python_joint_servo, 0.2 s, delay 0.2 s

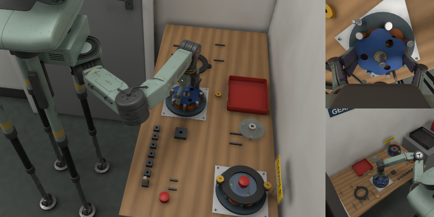R joints 52 105 -86 123 -75 85 -79, 616 75 40, 0 0 -100, -51 -86 0, 110. Torso joints 593. Base. Camera 666 -957 1140, -10 65 -76, 99 15 0
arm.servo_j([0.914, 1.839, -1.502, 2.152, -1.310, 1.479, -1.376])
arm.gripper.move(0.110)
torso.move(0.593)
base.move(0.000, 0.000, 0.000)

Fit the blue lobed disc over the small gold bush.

arm.servo_j([0.914, 1.838, -1.504, 2.152, -1.311, 1.479, -1.375])
arm.gripper.move(0.120)
